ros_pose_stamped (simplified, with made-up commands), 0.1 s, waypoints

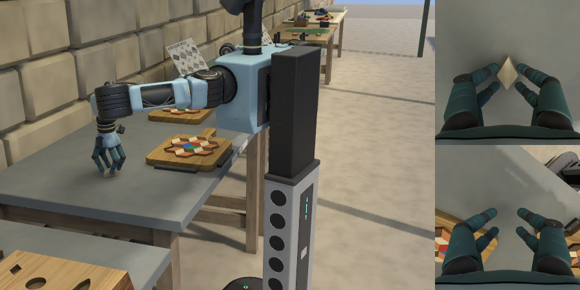R 393 -389 115, 0 0 -100, -71 70 1, 31, tips 19 -24 131, 19 23 131, -19 23 131, -19 -24 131. L 442 297 32, 0 0 -100, -99 -10 0, 27, tips 18 22 131, 19 -21 131, -19 -21 131, -19 21 131. Base. Camera -699 1342 672, 52 -78 -35, -84 -55 -1
right_pose: {position: {x: 0.3933, y: -0.3887, z: 0.1150}, orientation: {x: 0.385, y: -0.923, z: -0.002, w: 0.001}}
right_gripper: {position: 0.0312}
right_thumb: {thumb_x: 0.0190, thumb_y: -0.0239, thumb_z: 0.1308}
right_index: {index_x: 0.0186, index_y: 0.0235, index_z: 0.1311}
right_middle: {middle_x: -0.0186, middle_y: 0.0232, middle_z: 0.1312}
right_ring: {ring_x: -0.0186, ring_y: -0.0238, ring_z: 0.1313}
left_pose: {position: {x: 0.4424, y: 0.2972, z: 0.0321}, orientation: {x: -0.743, y: 0.669, z: 0.000, w: 0.001}}
left_gripper: {position: 0.0273}
left_thumb: {thumb_x: 0.0181, thumb_y: 0.0220, thumb_z: 0.1311}
left_index: {index_x: 0.0186, index_y: -0.0215, index_z: 0.1310}
left_middle: {middle_x: -0.0186, middle_y: -0.0213, middle_z: 0.1309}
left_ring: {ring_x: -0.0186, ring_y: 0.0215, ring_z: 0.1308}
base: {forward: 0.0000, left: 0.0000, turn_left: 0.000}

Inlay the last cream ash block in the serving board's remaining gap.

right_pose: {position: {x: 0.3933, y: -0.3892, z: 0.1147}, orientation: {x: 0.385, y: -0.923, z: 0.001, w: -0.001}}
right_gripper: {position: 0.0317}
right_thumb: {thumb_x: 0.0191, thumb_y: -0.0240, thumb_z: 0.1308}
right_index: {index_x: 0.0186, index_y: 0.0239, index_z: 0.1308}
right_middle: {middle_x: -0.0186, middle_y: 0.0245, middle_z: 0.1315}
right_ring: {ring_x: -0.0186, ring_y: -0.0241, ring_z: 0.1312}
left_pose: {position: {x: 0.4422, y: 0.2976, z: 0.0320}, orientation: {x: -0.747, y: 0.665, z: -0.001, w: 0.000}}
left_gripper: {position: 0.0258}
left_thumb: {thumb_x: 0.0181, thumb_y: 0.0196, thumb_z: 0.1311}
left_index: {index_x: 0.0186, index_y: -0.0192, index_z: 0.1311}
left_middle: {middle_x: -0.0186, middle_y: -0.0190, middle_z: 0.1310}
left_ring: {ring_x: -0.0186, ring_y: 0.0197, ring_z: 0.1308}
base: {forward: -0.0004, left: 0.0000, turn_left: 0.000}
